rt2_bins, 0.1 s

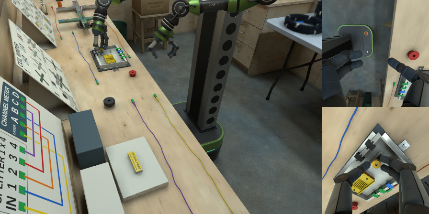R 512 -130 45, 1 0 -100, -66 -75 0, 22, tips 0 -20 145, 12 19 147, -12 19 146. L 273 152 92, 0 0 -100, 100 -9 0, 52, tips 0 35 132, 12 -34 133, -12 -34 133. Base. Camera 710 1116 657, -32 -70 -64, -92 39 4

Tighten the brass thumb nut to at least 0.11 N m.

0 128 128 128 130 129 167 211 128 128 128 128 128 128 128 128 128 128 128 128 128 128 128 150 128 128 128 128 128 128 128 128 128 128 128 128
